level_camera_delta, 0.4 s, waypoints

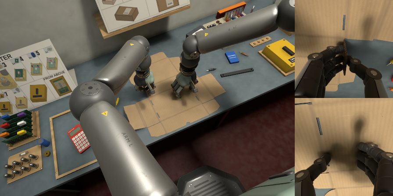R 113 743 480, -1 100 0, -93 -1 -38, 53, tips 0 -37 145, 23 37 147, 0 34 147, -23 36 146. L -87 709 481, -5 99 13, -93 0 -38, 0, tips 0 11 146, 23 -7 147, 0 -7 147, -23 -7 147. Base. Camera 763, -9 85 51, 99 11 0

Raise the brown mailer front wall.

R505457488500506503523t500490500i500512500m500512500r500509500 L499502501500500500499t500473484i500515493m500513493r500514493 B500500500
